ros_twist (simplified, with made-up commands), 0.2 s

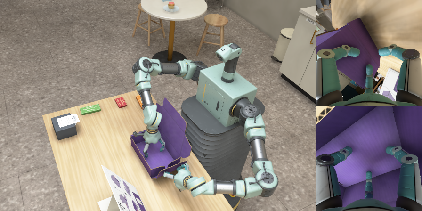R 458 -27 818, -1 -1 -100, -89 -46 2, 88, tips 0 -53 147, 46 26 148, -44 24 148. L 473 205 874, -4 -79 -62, 4 61 -79, 49, tips 0 32 133, 28 -17 133, -28 -16 134. Base. Camera 1046 906 2127, -41 -62 -67, -85 52 4

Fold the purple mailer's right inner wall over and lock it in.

right_twist: {linear: {x: 0.000, y: 0.000, z: 0.000}, angular: {x: 0.00, y: 0.00, z: 0.00}}
right_gripper: {position: 0.088}
right_thumb: {thumb_x: 0.000, thumb_y: 0.000, thumb_z: 0.000}
right_index: {index_x: 0.000, index_y: 0.000, index_z: 0.000}
right_middle: {middle_x: 0.000, middle_y: 0.000, middle_z: 0.000}
left_twist: {linear: {x: -0.003, y: -0.107, z: 0.027}, angular: {x: 0.00, y: 0.00, z: 0.00}}
left_gripper: {position: 0.049}
left_thumb: {thumb_x: 0.000, thumb_y: 0.000, thumb_z: 0.000}
left_index: {index_x: 0.005, index_y: 0.001, index_z: 0.005}
left_middle: {middle_x: 0.000, middle_y: 0.000, middle_z: 0.000}
cmd_vel: {linear: {x: 0.000, y: 0.000}, angular: {z: 0.00}}
